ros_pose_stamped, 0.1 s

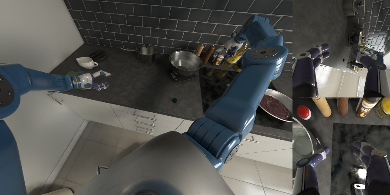R 402 -847 1094, 28 -20 -94, -63 -78 -2, 59, tips 0 -39 145, 12 37 147, -12 38 147. L 625 -67 1076, 13 -88 -46, -9 -47 88, 60, tips 0 39 146, 12 -38 147, -12 -38 146. Camera 140 -39 1505, 48 -31 -82, -53 -85 1
right_pose: {position: {x: 0.4021, y: -0.8465, z: 1.0937}, orientation: {x: 0.928, y: -0.330, z: 0.165, w: 0.048}}
right_gripper: {position: 0.0594}
right_thumb: {thumb_x: 0.0000, thumb_y: -0.0388, thumb_z: 0.1455}
right_index: {index_x: 0.0115, index_y: 0.0375, index_z: 0.1467}
right_middle: {middle_x: -0.0115, middle_y: 0.0380, middle_z: 0.1466}
left_pose: {position: {x: 0.6248, y: -0.0666, z: 1.0758}, orientation: {x: 0.855, y: -0.007, z: 0.077, w: 0.513}}
left_gripper: {position: 0.0598}
left_thumb: {thumb_x: 0.0000, thumb_y: 0.0390, thumb_z: 0.1456}
left_index: {index_x: 0.0115, index_y: -0.0378, index_z: 0.1465}
left_middle: {middle_x: -0.0115, middle_y: -0.0379, middle_z: 0.1463}

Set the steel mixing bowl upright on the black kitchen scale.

right_pose: {position: {x: 0.3909, y: -0.8557, z: 1.0962}, orientation: {x: 0.926, y: -0.337, z: 0.161, w: 0.061}}
right_gripper: {position: 0.0595}
right_thumb: {thumb_x: 0.0000, thumb_y: -0.0388, thumb_z: 0.1452}
right_index: {index_x: 0.0115, index_y: 0.0385, index_z: 0.1465}
right_middle: {middle_x: -0.0115, middle_y: 0.0376, middle_z: 0.1463}
left_pose: {position: {x: 0.6250, y: -0.0664, z: 1.0758}, orientation: {x: 0.855, y: -0.006, z: 0.078, w: 0.513}}
left_gripper: {position: 0.0603}
left_thumb: {thumb_x: 0.0000, thumb_y: 0.0393, thumb_z: 0.1456}
left_index: {index_x: 0.0115, index_y: -0.0384, index_z: 0.1465}
left_middle: {middle_x: -0.0115, middle_y: -0.0382, middle_z: 0.1463}
